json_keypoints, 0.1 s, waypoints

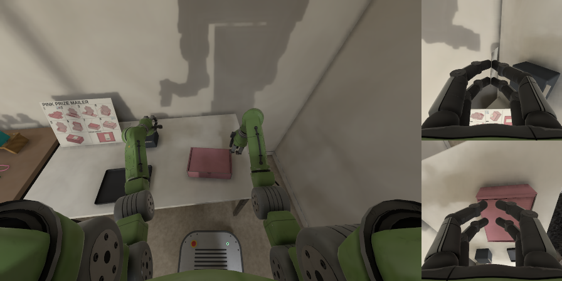R 550 -128 160, 10 17 -98, -99 14 -8, 13, tips 19 -14 146, 18 15 147, -18 15 147, -18 -14 147. L 720 352 194, 86 6 -51, -51 -3 -86, 0, tips 19 5 145, 18 -7 146, -18 -8 147, -18 4 146. Base. Head 0 52. Camera 109 1 799, 61 0 -79, 0 -100 0
{"right": {"points": [537.6, -148.3, 278.0, 565.8, -130.7, 161.5, 533.3, -126.2, 159.0], "thumb": [18.7, -14.4, 146.3], "index": [18.4, 14.5, 146.8], "middle": [-18.4, 14.8, 146.9], "ring": [-18.4, -14.5, 146.5]}, "left": {"points": [617.0, 345.1, 255.4, 714.6, 351.5, 185.2, 724.8, 352.2, 202.3], "thumb": [18.6, 5.0, 145.2], "index": [18.4, -7.5, 145.9], "middle": [-18.4, -7.8, 146.5], "ring": [-18.4, 4.3, 145.9]}, "base": [0.0, 0.0, 0.000], "head": [0.000, 0.908]}

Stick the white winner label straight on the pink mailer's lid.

{"right": {"points": [538.6, -148.0, 277.8, 566.6, -130.5, 161.2, 533.7, -125.8, 158.8], "thumb": [18.7, -14.8, 147.2], "index": [18.4, 14.6, 146.4], "middle": [-18.4, 14.6, 146.1], "ring": [-18.4, -14.7, 146.2]}, "left": {"points": [630.0, 319.6, 256.8, 728.5, 328.1, 188.1, 738.6, 328.8, 205.8], "thumb": [18.6, 0.9, 143.3], "index": [18.4, 1.8, 141.5], "middle": [-18.4, 3.3, 141.6], "ring": [-18.4, -4.9, 141.5]}, "base": [-0.5, -0.5, -0.001]}
